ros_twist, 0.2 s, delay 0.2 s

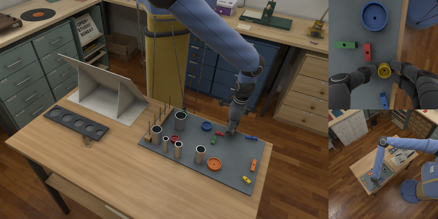R 723 53 36, 0 0 -100, -73 69 0, 30, tips 0 -27 177, 15 26 178, -15 26 178. Base. Camera 1317 -474 853, -68 22 -70, 28 96 3

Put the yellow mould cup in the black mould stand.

twist: {linear: {x: 0.000, y: 0.000, z: 0.000}, angular: {x: 0.00, y: 0.00, z: 0.00}}
gripper: {position: 0.019}
thumb: {thumb_x: 0.000, thumb_y: -0.005, thumb_z: 0.000}
index: {index_x: 0.000, index_y: -0.015, index_z: 0.000}
middle: {middle_x: 0.000, middle_y: 0.007, middle_z: 0.001}
cmd_vel: {linear: {x: 0.000, y: 0.000}, angular: {z: 0.00}}
